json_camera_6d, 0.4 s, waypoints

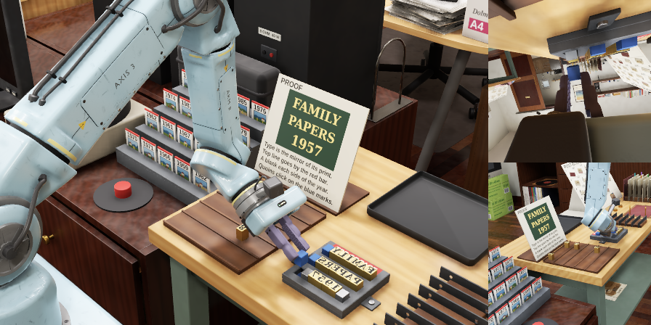R 77 140 1136, 60 76 -23, 71 -38 59, 16. Base. Camera 769, -1 -85 -53
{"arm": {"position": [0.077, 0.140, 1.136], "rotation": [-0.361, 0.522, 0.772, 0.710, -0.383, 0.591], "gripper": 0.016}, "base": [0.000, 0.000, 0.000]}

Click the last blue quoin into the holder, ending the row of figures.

{"arm": {"position": [0.077, 0.144, 1.139], "rotation": [-0.363, 0.522, 0.772, 0.710, -0.381, 0.592], "gripper": 0.000}, "base": [0.000, 0.000, 0.000]}
